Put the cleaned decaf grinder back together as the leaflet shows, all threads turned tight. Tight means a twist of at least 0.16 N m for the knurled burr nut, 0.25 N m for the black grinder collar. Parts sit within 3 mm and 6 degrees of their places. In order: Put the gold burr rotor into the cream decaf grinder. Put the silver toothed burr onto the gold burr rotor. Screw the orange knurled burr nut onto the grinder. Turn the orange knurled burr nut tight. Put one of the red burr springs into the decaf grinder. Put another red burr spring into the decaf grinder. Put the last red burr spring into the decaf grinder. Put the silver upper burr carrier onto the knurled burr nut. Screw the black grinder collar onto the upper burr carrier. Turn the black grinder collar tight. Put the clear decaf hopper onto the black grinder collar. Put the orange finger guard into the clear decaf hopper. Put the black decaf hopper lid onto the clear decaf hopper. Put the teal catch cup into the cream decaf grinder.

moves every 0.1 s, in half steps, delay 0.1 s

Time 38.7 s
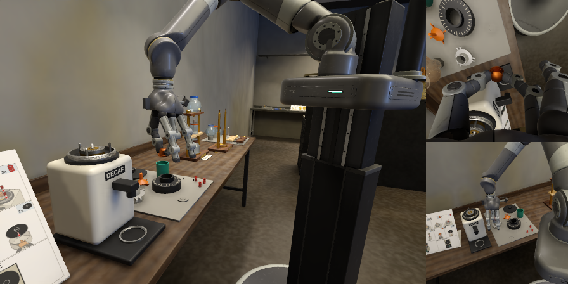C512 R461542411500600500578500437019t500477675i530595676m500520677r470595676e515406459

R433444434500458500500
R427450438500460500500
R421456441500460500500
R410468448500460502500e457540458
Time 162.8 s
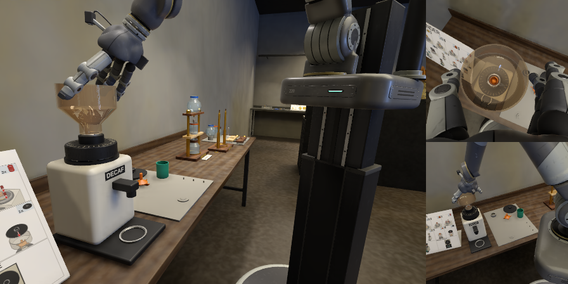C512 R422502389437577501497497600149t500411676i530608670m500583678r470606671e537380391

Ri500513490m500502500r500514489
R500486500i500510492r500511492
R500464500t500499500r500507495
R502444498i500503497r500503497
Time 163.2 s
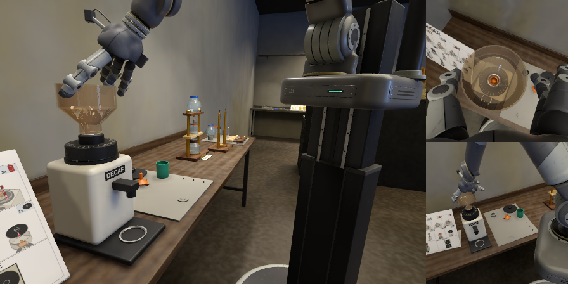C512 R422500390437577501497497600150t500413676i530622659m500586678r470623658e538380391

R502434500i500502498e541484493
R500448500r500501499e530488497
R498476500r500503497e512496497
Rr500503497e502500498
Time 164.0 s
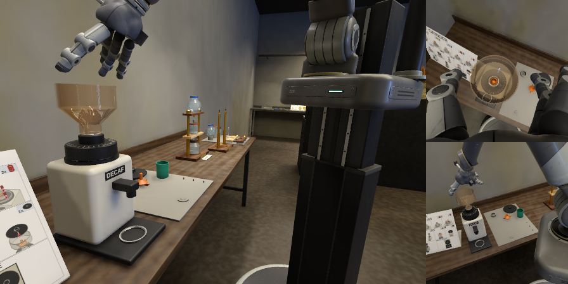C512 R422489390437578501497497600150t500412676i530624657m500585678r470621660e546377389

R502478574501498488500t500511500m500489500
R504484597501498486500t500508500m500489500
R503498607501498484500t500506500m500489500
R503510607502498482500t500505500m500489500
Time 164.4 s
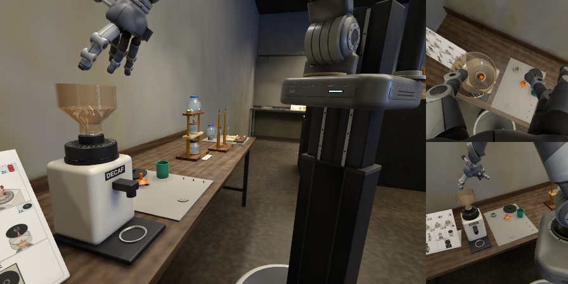C512 R423485407444583501496496600122t500425676i530624657m500570678r470620661e545375398

R503520605500498482500t500506500m500489500
R503530605500498482500t500508500m500489500
R504542601501498484500t500508500m500488500
R502554595501498484500t500509500m500488500
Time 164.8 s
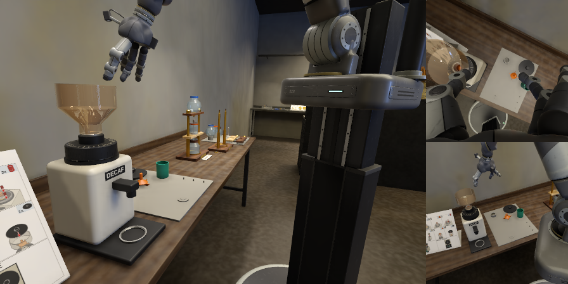C512 R424491431456590500494497600101t500432676i530624657m500557678r470620661e538376407

R501562586502498482500t500509500m500488500
R501570580502498482500t500509500m500488500
R502580572501500484500t500509500m500488500
R503586564501500484500t500509500m500488500
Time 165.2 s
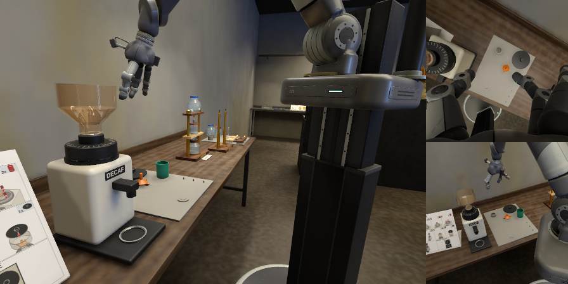C512 R425506449468595500492497600078t500441677i530624657m500542678r470620661e524384415

R501592556501498484500t500509500m500488500
R500596548501498484500t500511500m500487500
R500598542499498484500t500511500m500494500
R501600534499498486500t500512499m500494499
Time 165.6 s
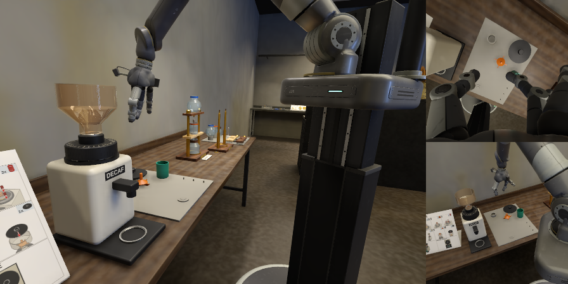C512 R425526461481598500490498599052t500452677i530624657m500528678r470620661e510398421

R500604528501498486500t500513499
R498606522501498484500t500513500m500497500
R499606516501498484500t500512500
R499606512501498486500t500501500m500498500
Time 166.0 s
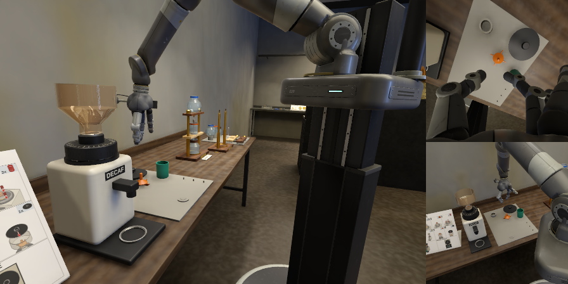C512 R425550467493600500488500599035t500466676i530624657m500524678r470620661e497417426

R499604508501498490500t500504499i500497503m500492498r500503497
R500600504t500502500i500501500m500499500r500505495
R500574502500500500500t500507498i500498502m500494498r500504497
R500532502t500503500i500501499m500504501r500506495
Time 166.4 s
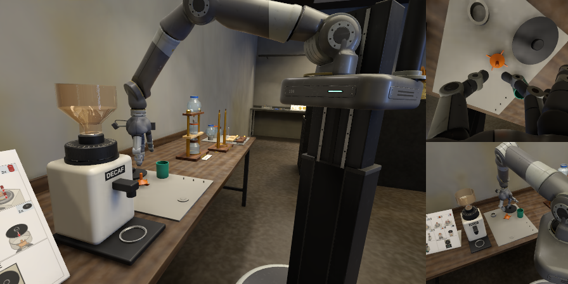C512 R426572469501600500487500599026t500470676i530624657m500520677r470619662e490437429

R500504502m500499500r500505496
Rt500501501i500503497m500505501r500503497
hold
Rr500501499
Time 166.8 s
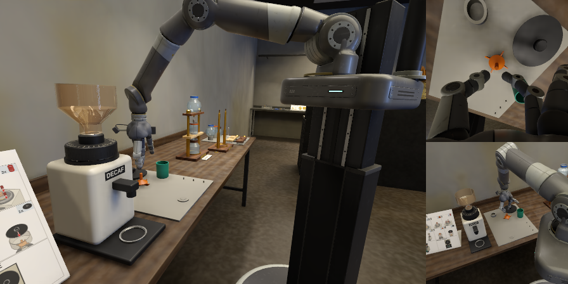C512 R425574469500600500487500599025t500473676i530622659m500521678r470624658e489440430

Ri500504497
hold
Ri500502498
hold
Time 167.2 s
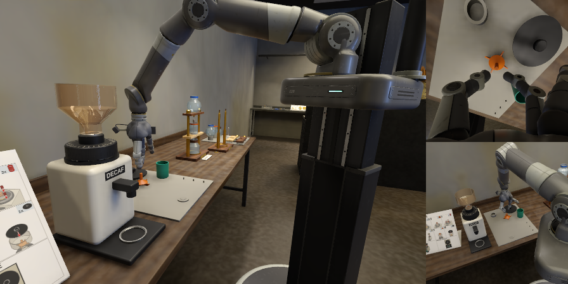C512 R425574469500600500487500599027t500474676i530625657m500524678r470625657e489440430

hold
R500518500
R500536500
R500542500
R500538500
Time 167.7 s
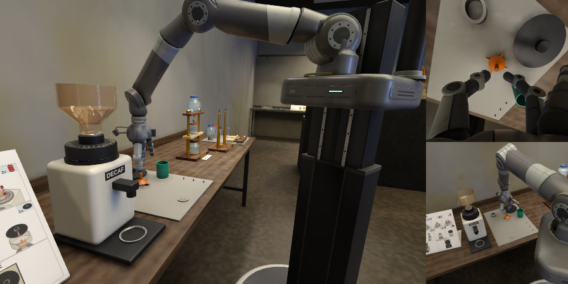C512 R425578469500600500487500599027t500474676i530625657m500524678r470625657e488443431

R500530498
R502522498
R500512500
hold
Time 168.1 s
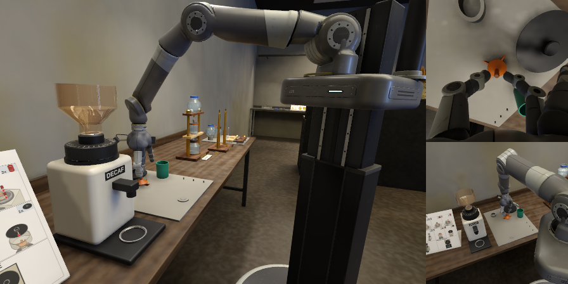C512 R425585469500600500487500599027t500474676i530625657m500524678r470625657e487449431

hold
hold
Rt500505500m500496500
hold
Rt500505500m500496500
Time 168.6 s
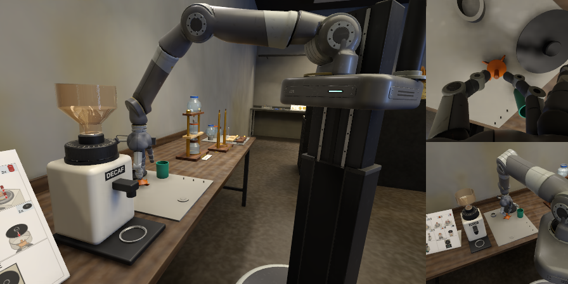C512 R425586469500600500487500599025t500475676i530625657m500523678r470625657e487449431

Rt500505500m500496500
Rt500505500m500496500
Rt500505500m500496500
Rt500505500m500496500
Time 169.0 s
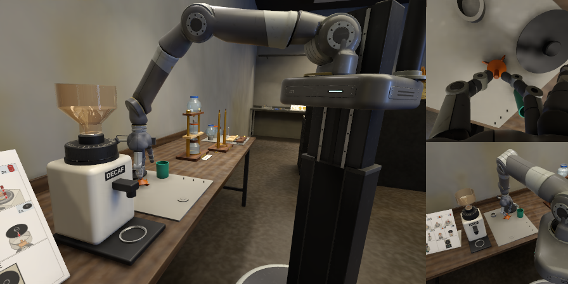C512 R425586469500600500487500599014t500481676i530625657m500518678r470625657e487449431

Rt500505500m500496500
Rt500502499m500497499
Rt500505497i500495504m500491496r500495504
Rt500509495i500493506m500484493r500493506
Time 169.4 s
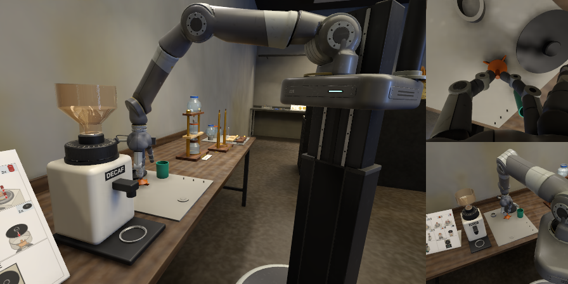C512 R425586469500600500487500599009t500484676i530625657m500516678r470625657e487449431

Rt500511495i500493506m500483492r500493506
Ri500492506r500492506
Ri500492506m500484493r500492506
Ri500492506r500492506
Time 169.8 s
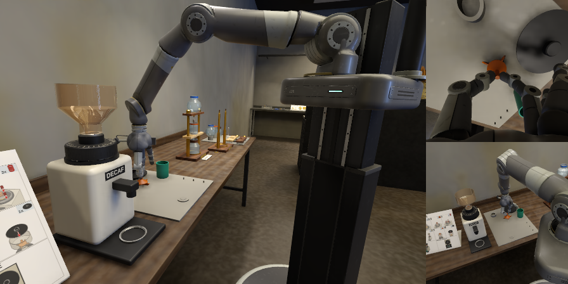C512 R425586469500600500487500599006t500485675i530616664m500515677r470616664e487449431

Ri500492505r500492505
Ri500492505r500492505
R500480500i500492505r500492505
R500446498i500492505r500492505
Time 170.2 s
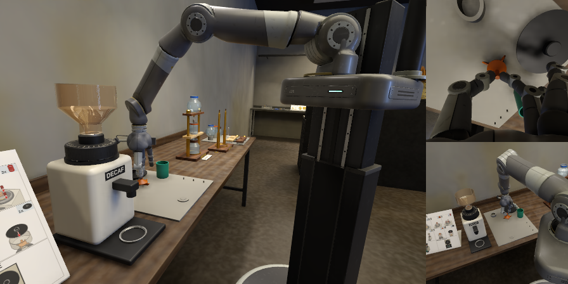C512 R425585469500600500487500599007t500485675i530606671m500515677r470606671e487449431

R500416496
R501400492
R501396490
R499394486
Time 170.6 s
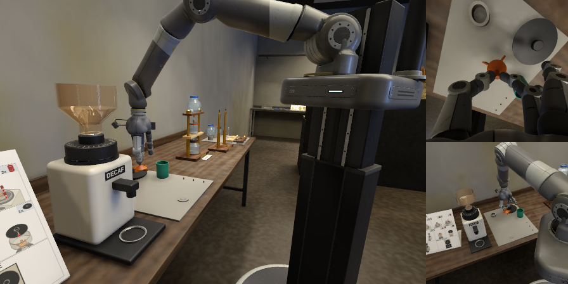C512 R425566468499600500487500599006t500485675i530599675m500515677r470599675e490436429

R500394480
R500394476
R500396472
R499398466
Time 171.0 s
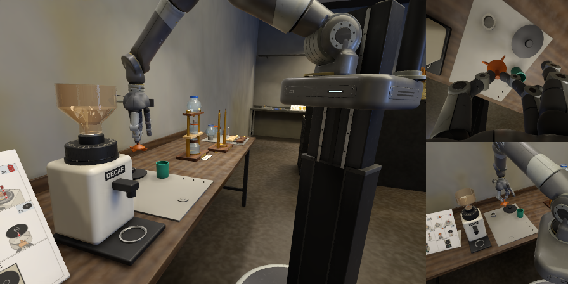C512 R425543463499600500487500599006t500485675i530599675m500515677r470599675e495420423

R497400462
R498400458
R498404452
R496406448
